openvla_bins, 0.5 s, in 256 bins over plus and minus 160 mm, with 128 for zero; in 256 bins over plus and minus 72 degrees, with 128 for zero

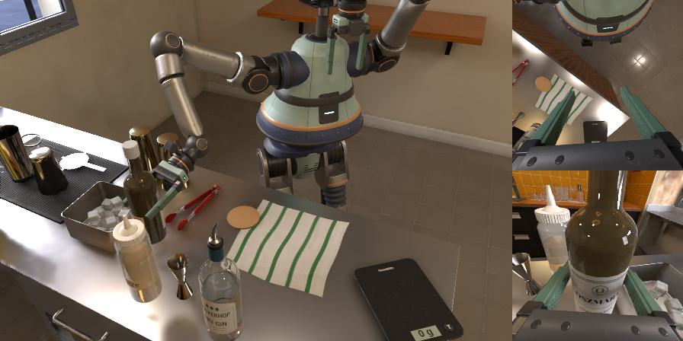R -290 93 989, -58 69 -43, -79 -35 51, 76. L 239 -280 1080, 2 79 61, 95 -21 24, 80. Camera 821, -2 -79 -61

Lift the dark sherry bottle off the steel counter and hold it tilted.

138 129 124 127 119 129 210 124 137 123 125 129 134 191
